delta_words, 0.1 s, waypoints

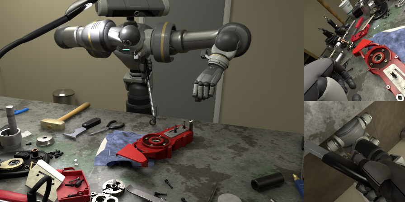R 24 260 1066, 85 46 24, -51 65 57, 0, tips 55 81 66, 19 36 55, 4 37 53, -10 37 49, -24 38 44. L 161 288 795, 0 100 0, 69 0 72, 3, tips 14 -28 90, 15 -51 92, 5 -37 62, -8 -34 56, -18 -33 50. Camera 445, 0 34 94, 100 -1 0

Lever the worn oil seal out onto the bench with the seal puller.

R right 1 down 9 away 15 tipnear 3 tipright 1t499500501i500501496m500502496r500502497l500500500 L right 0 tipaway 0 close 1t501499500i500500499m500500499r500500499l500500500
